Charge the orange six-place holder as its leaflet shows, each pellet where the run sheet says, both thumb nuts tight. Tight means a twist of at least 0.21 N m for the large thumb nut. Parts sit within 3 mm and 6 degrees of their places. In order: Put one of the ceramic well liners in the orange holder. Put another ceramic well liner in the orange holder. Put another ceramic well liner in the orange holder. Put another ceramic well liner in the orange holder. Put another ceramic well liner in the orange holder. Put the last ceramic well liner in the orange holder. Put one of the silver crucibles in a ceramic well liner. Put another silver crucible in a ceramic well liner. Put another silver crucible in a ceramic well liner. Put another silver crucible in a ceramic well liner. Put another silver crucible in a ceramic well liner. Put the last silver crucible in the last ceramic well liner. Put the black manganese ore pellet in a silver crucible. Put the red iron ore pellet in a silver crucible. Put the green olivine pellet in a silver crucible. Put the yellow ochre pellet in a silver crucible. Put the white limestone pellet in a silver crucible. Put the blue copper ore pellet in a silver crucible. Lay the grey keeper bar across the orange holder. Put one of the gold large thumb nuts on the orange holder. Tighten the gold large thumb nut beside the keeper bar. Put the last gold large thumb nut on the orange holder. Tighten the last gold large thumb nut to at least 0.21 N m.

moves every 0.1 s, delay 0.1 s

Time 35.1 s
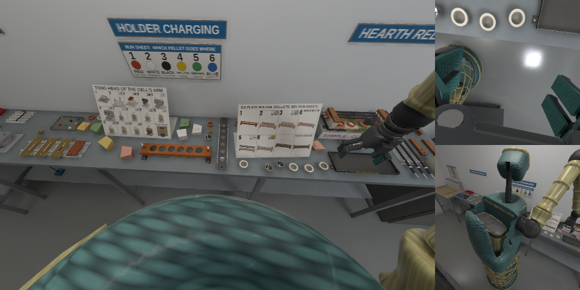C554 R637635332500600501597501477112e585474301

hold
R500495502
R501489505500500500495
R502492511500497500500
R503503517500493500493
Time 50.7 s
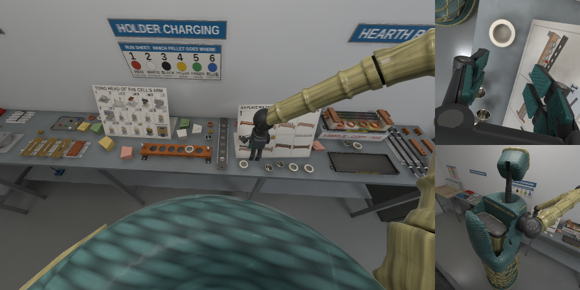C554 R552669359499600500505500600060e627524319

R553504490e536501471
R553504490e535502470
R554505491e533503470
R553506491499500499503e532504469
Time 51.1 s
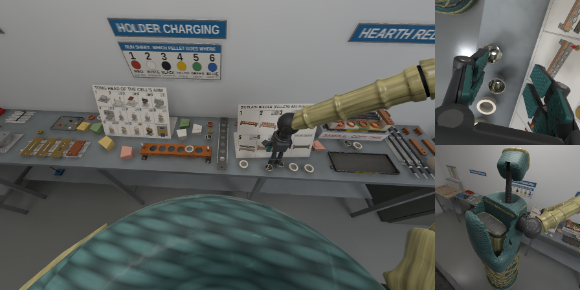C554 R575671355499600501505500600060e642525306

R552508491499500499503e530506470
R549509492500501499503e526507472
R538511494e519507480
R525512495
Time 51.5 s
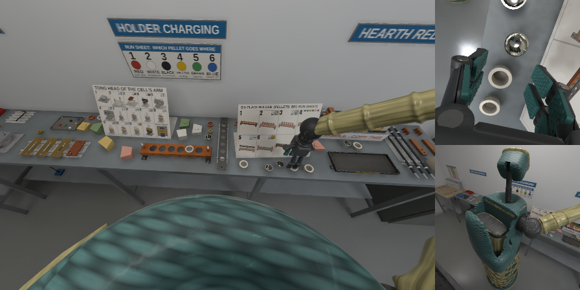C554 R594674352500600500506500600063e652527296

R512509497
R503504500
hold
hold
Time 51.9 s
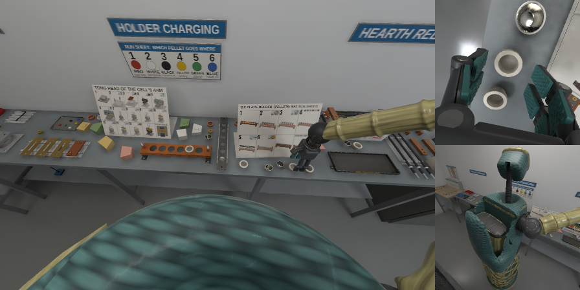C554 R602678350500600500506500600063e655530293

hold
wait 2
R499499500
hold
hold
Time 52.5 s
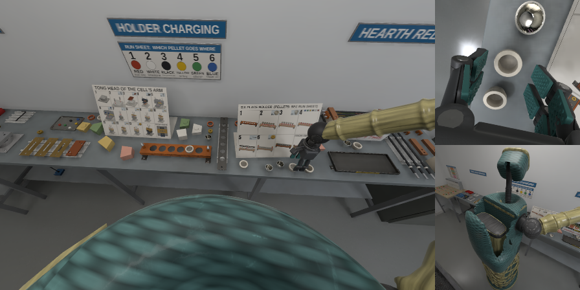C554 R602678350500600500506500600063e655530294

R499501500
R498511501
R497521501
R497523500e498516512
R499518500
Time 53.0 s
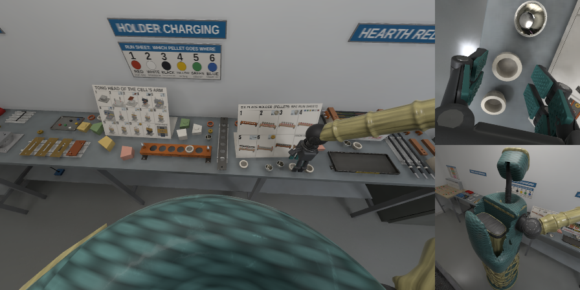C554 R601684351500600500506500600063e654534298

R500510499
R500502500500499500500
R499499500
R499500500500500500477
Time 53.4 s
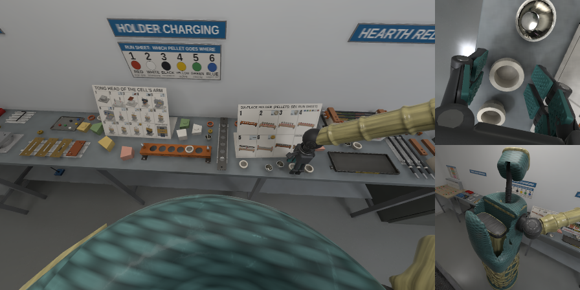C554 R601687351500600500505500600063e653536299

hold
hold
hold
hold
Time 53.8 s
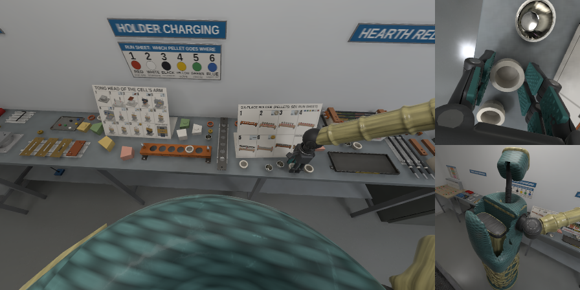C554 R601688351500600500506500600045e653536299

hold
R498488500
R497476500
R493468501e501481488
R487467502e500483490
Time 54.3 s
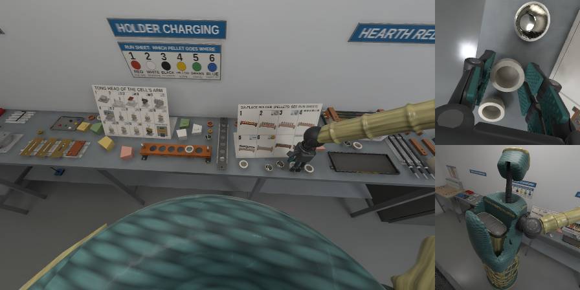C554 R600681351500600500506500600045e653531296

R481469503
R477474504
R471478505
R466481506e483488513
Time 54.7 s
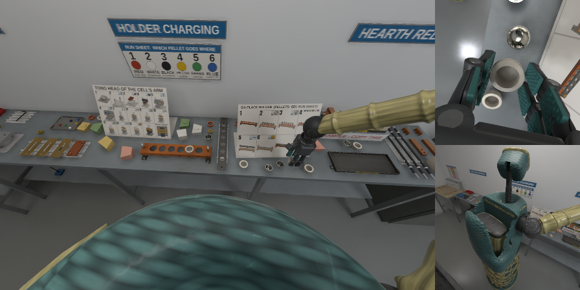C554 R591669352500600500506500600045e649523297

R460485506e480491518
R455488507e475492523
R451491508e470493527
R448494508e467496529
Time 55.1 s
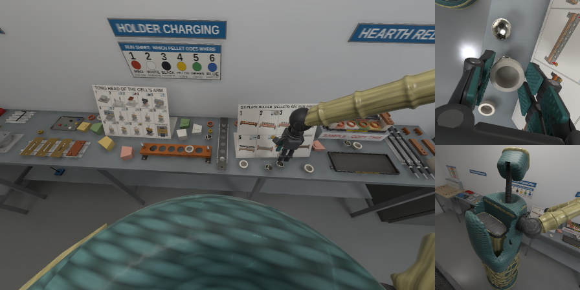C554 R574662355501600500505500600045e638519306

R446496508e465497530
R446498508e463499530
R446498508e461501529
R446498508501500501500e461502527
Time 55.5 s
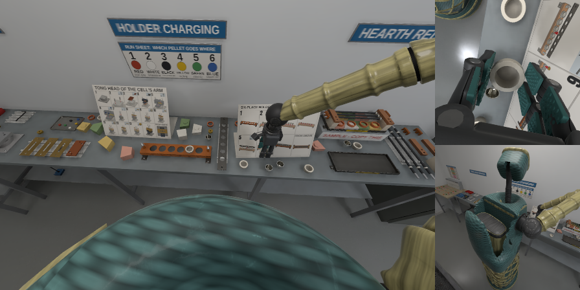C554 R551661358501600499506501600045e621518320

R446498509e461502525
R446498508e461503523
R446499508e460505522
R446498509e459505520
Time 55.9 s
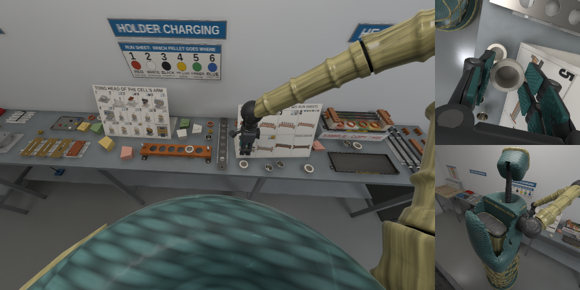C554 R528660362500600500506500600045e604519330

R446498508e459505518
R447498507e459506517
R446498507e459507516
R446498508e459508514
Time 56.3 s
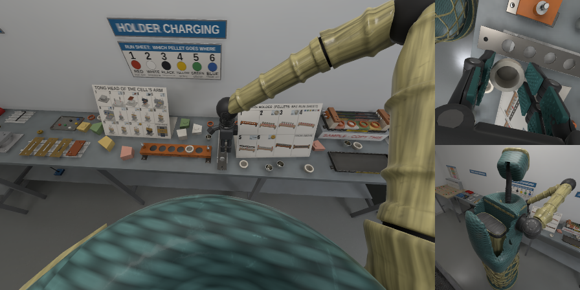C554 R508659365500600500506500600045e590521336

R446499508e459509512
R447498508e459510511
R446498508e459510510
R447498508e459511508
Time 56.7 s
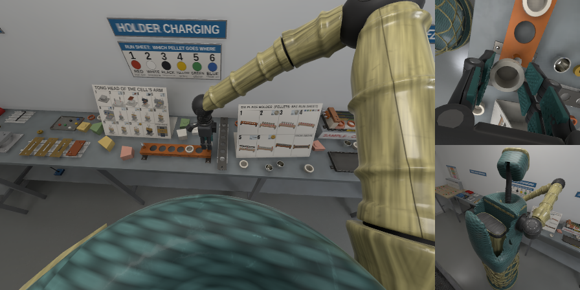C554 R481659369500600499506500600045e567526343

R446500507e459513507
R447501507e458514506
R447503507e458516505
R450506507e460517503
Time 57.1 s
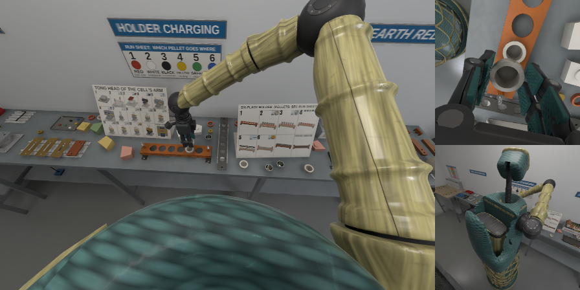C554 R458659372500600499506501600045e549533346

R456510506e463519502
R462513505e469521502
R471517504e482533506
R479520503e491536507
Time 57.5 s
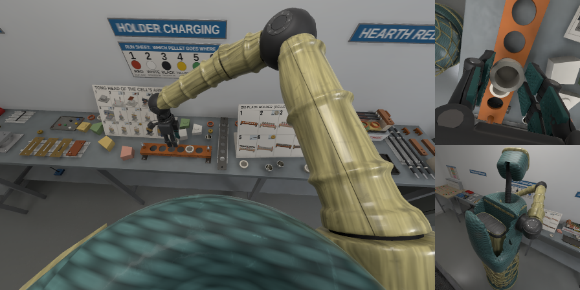C554 R440663375500600499506501600045e536544347

R487522502e497534506
R494520501e503529505
R498513499e504520504
R500504500
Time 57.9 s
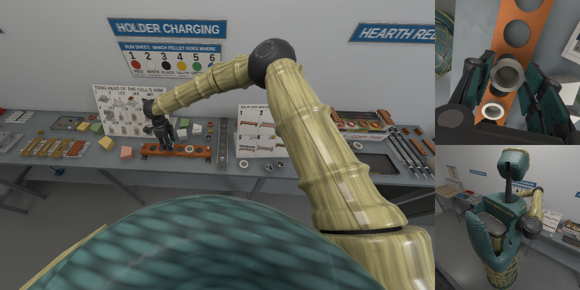C554 R435671375500600499506501600045e535555349

hold
hold
hold
hold
hold
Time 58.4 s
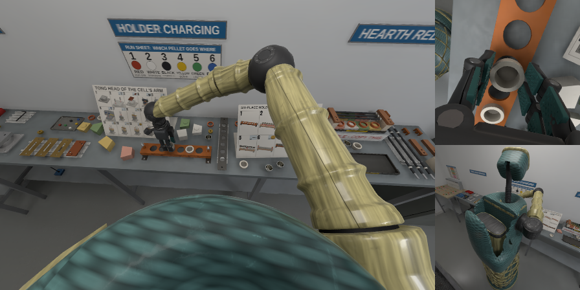C554 R435673376500600500506500600045e535557350

R501499499
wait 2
R500500500
hold
R500501500
R499503500
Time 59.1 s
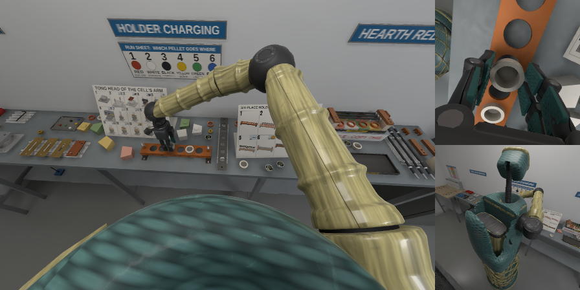C554 R435673375500600500506500600045e536557350

R499504500
R500505500
R500505500
R500505500
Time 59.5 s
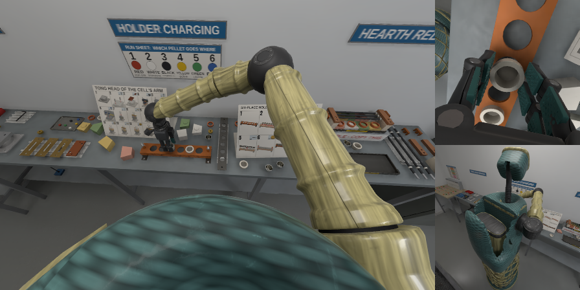C554 R435675376500600500506500600045e535558350

R500505500
R500505500
R500505500
R500505499
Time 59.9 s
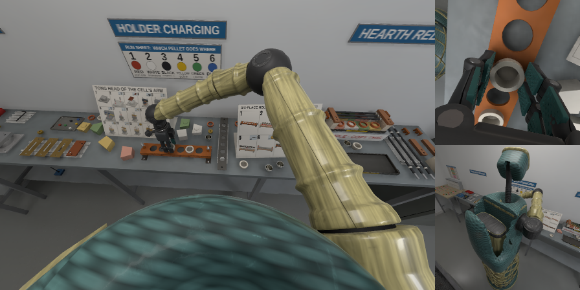C554 R435677376500600500506500600045e534559350

R499506499
R498506499
R498504499
R499500500500500500500
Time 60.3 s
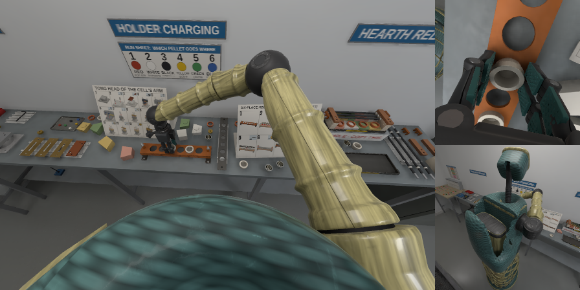C554 R435679376501600500506500600045e533560350

hold
hold
hold
hold
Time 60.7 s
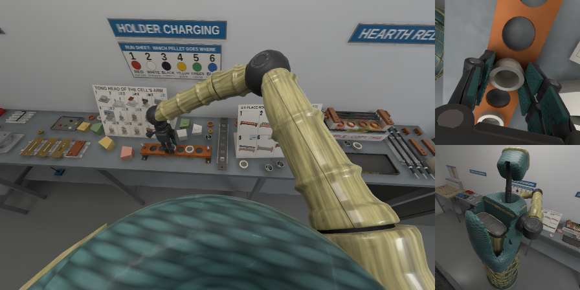C554 R436679376501600500506500600045e534560350

hold
R498500499
R497500499500499501500e506510502
Re513522504
R497500499500500501500e518528504
hold
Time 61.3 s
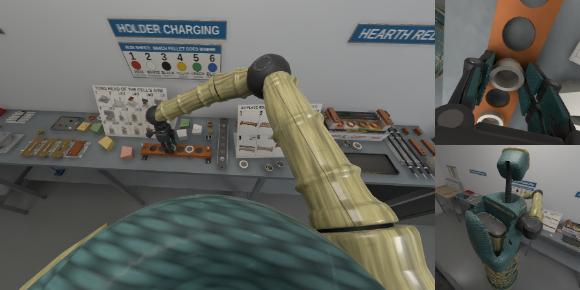C554 R435678376501600500505500600045e538567351

hold
hold
R497501498
hold
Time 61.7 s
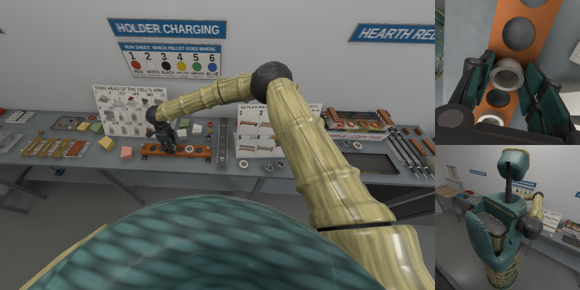C554 R435678376501600500506500600045e539568351

hold
hold
R497499498
R497498498
R497495499
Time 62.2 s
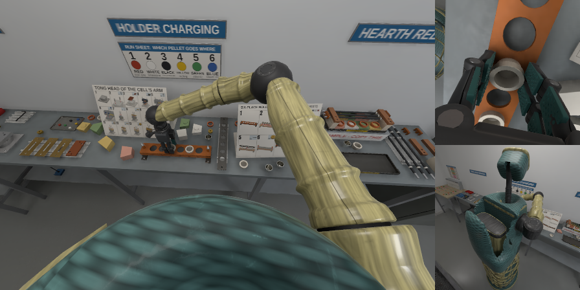C554 R435678375501600500506500600045e539567351

R497493500
R498493500500500497500
R499493499499500492500
R497494499499500487500
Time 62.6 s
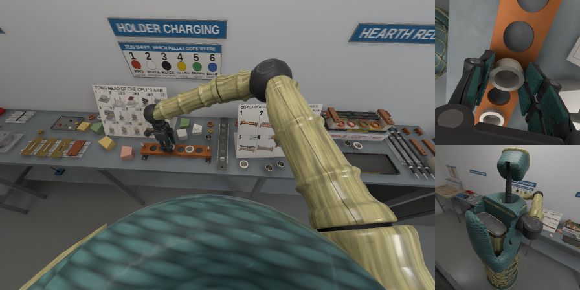C554 R435675375503600500506500600045e537566351

R497495500500500484500
R497496500500500485500
R497497499500500487500
R498499499500499491500
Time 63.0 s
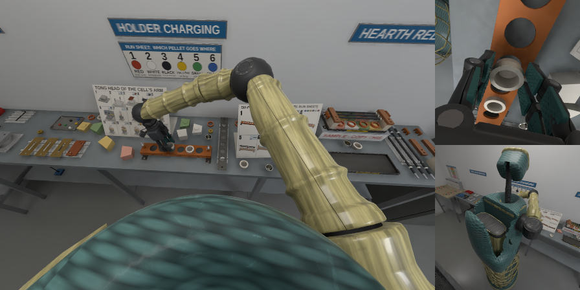C554 R434674376524597499506500600045e524564348

R500500500500500494500
Re519568501
R499500499500500499500
hold
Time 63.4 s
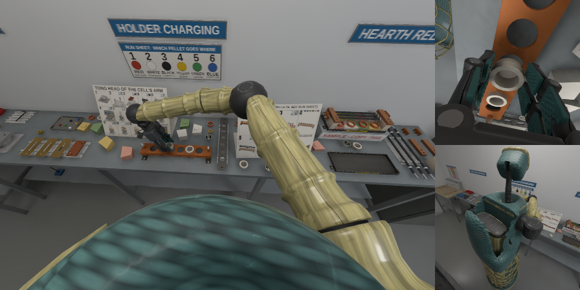C554 R433674375531595498506500600045e527587348

hold
hold
hold
hold
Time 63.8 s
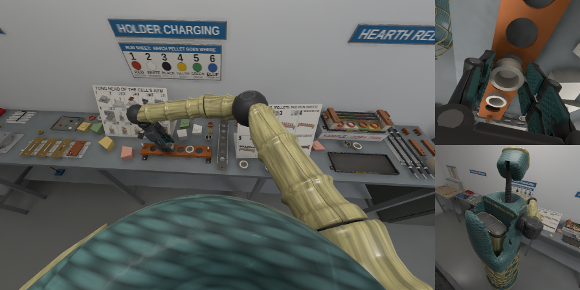C554 R433674375531595498506500600045e527589348

R501500501
R501501501
R501503501
R502504501
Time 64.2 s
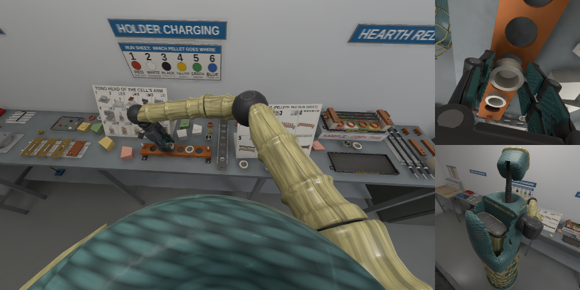C554 R434675376531595498506500600045e527589348

R502505501
R501505501
R500505500
R499505499
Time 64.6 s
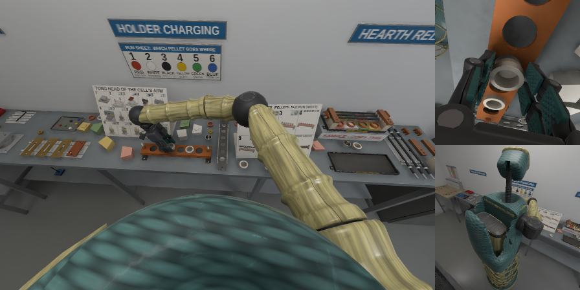C554 R434677376531595498506500600045e527590348

R500504499500500504500
R502503500500500509500
R502503500501500512500e528507505
R502504499501500512500
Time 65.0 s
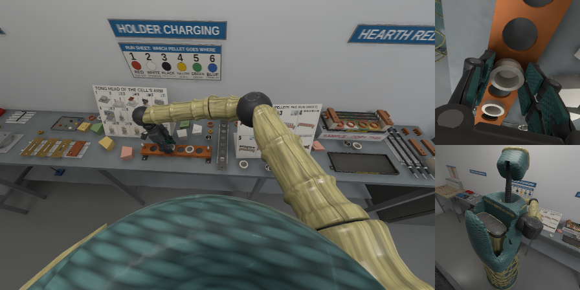C554 R434678376521598499506500600045e534591349

R501503499500500512500
R500502499500500513500e529510502
R499502499500500511500
R499503499500500509500
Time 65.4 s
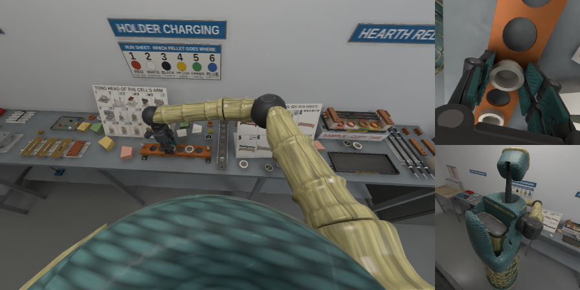C554 R435679376504600500505500600045e545594350

R498504499500500505500
R499504500
hold
hold
R500500500
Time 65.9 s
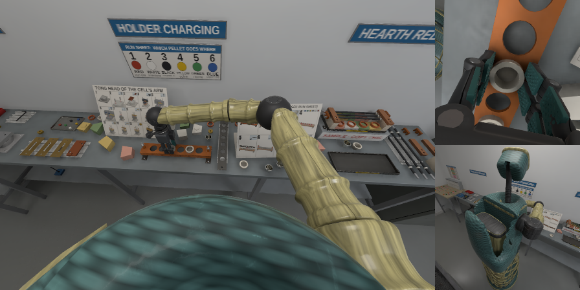C554 R435680376500600500505500600045e548595350

hold
hold
hold
R500500500500500500512
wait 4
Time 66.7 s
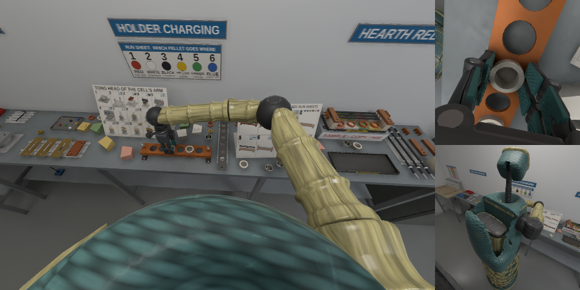C554 R435680376500600500505500600045e548595350

hold
hold
hold
R501496500
R502488500
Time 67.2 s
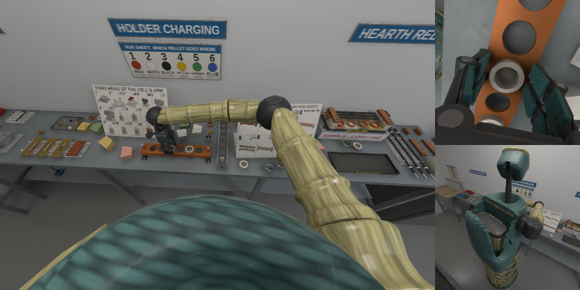C554 R435680376500600500505500600057e549595350

R505481499e507490502
R511478498e514489502
R518478498e521487502
R526480497e527486502
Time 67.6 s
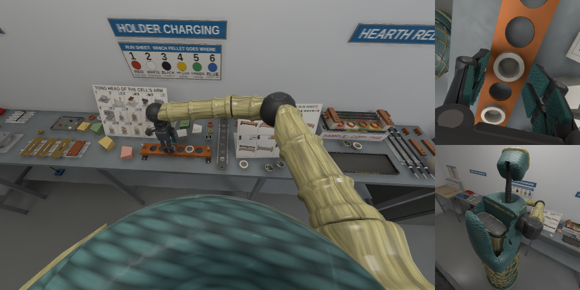C554 R439672375500600500505500600057e555590351

R534484496e536490500
R542487495e544492498
R548491493e549492496
R552496492e549494494
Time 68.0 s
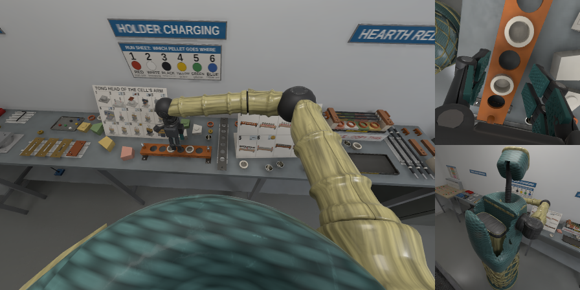C554 R454665373499600501505499600057e572586351

R554499493e552494491
R555501493e553495488
R555502493e552495486
R556503492e550496484
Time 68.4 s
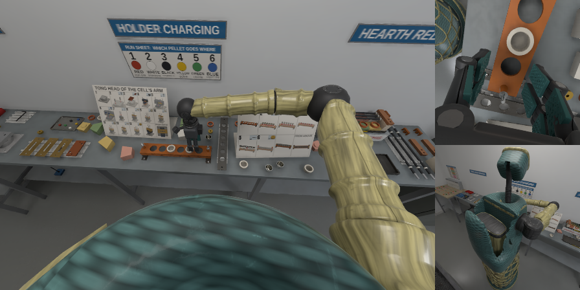C554 R474664370499600501505499600057e589584347

R556503492499500499503e551498481
R556503492e549497479
R555503492e548496477
R554503492499500500500e546495475
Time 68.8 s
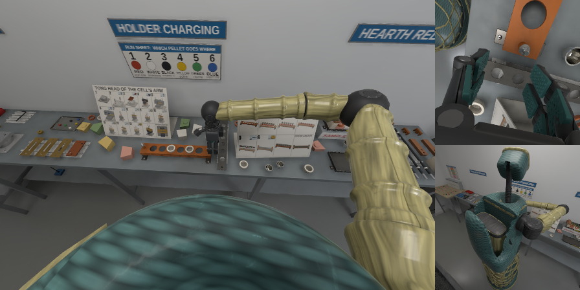C554 R501665367499600501505499600060e617582337

R555502493e547494472
R555503493e545497470
R555503492e543498468
R555502492e542495466
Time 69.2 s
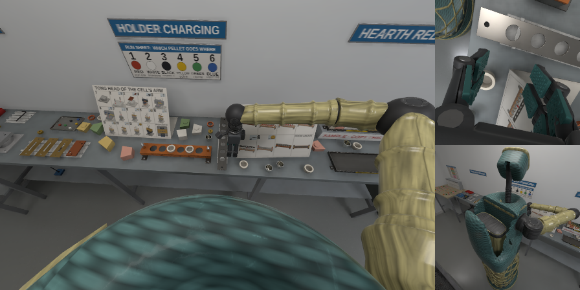C554 R525666363499600500505500600060e637580323

R554502492e539495465
R554503492e539497462
R554502492e536497461
R555502492e535496459
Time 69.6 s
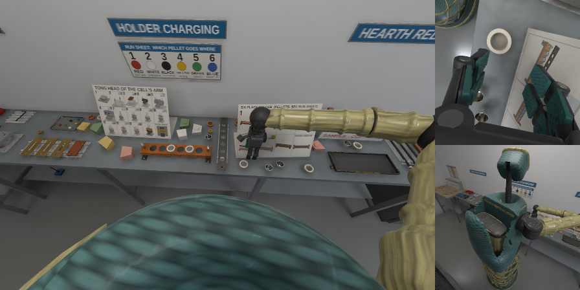C554 R549668360499600501505499600060e654578307

R555502492e531497459
R554502492e528498459
R554502493e527496458
R554504492e525498457
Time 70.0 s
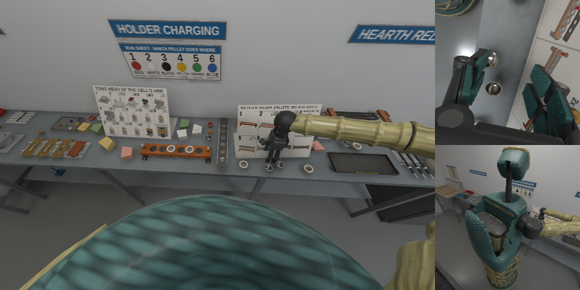C554 R573669357499600500505500600060e668578288

R554502493e522498458
R554502493e520498458
R553504492499500500500e518499459
R554506492e515499461
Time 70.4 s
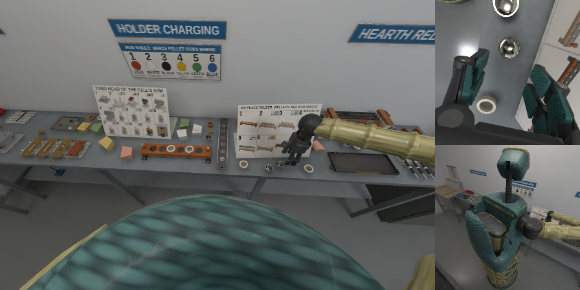C554 R596670353499600501505499600060e677577269

R552509492500500500503e511501466
R545511493e509500471
R536514495500500499500e506504479
R523515496
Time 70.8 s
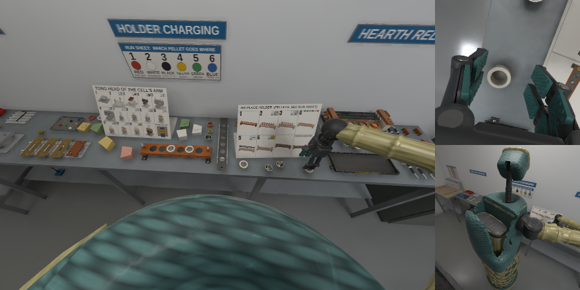C554 R617674351499600500505500600063e681577256

R511512498
R504507500
hold
hold
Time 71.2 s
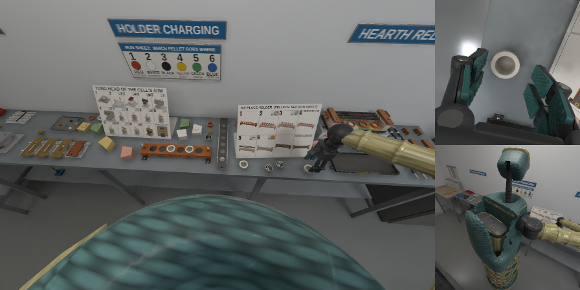C554 R622679350499600500505500600063e681578255

R499499499
hold
hold
R498499500
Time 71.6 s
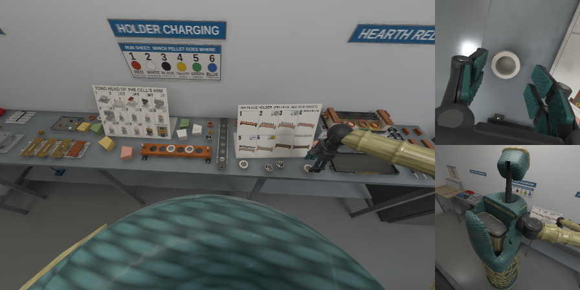C554 R622679350500600500505500600063e681578255

hold
hold
hold
R499510498
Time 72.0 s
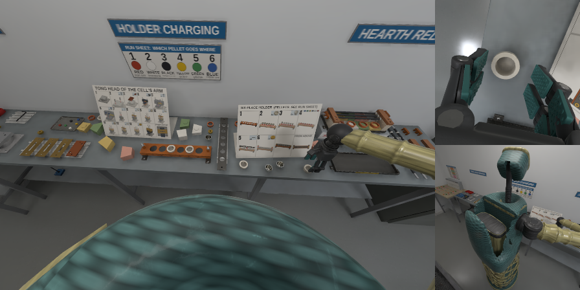C554 R622679350500600500505500600063e681578255

R498520497
R498522498
R499516500
R500509500
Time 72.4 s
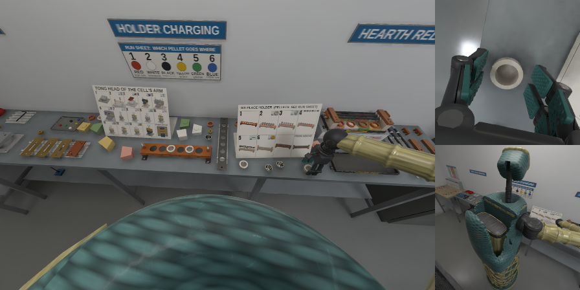C554 R622687349500600500505500600063e680580257

hold
hold
R499500500500500500477
R499500500
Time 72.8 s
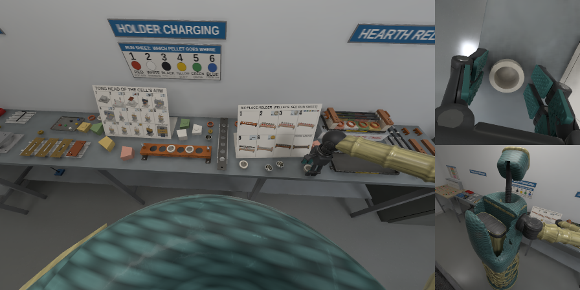C554 R622688349500600500505500600063e680581258

hold
hold
hold
hold
R499487500e501499496
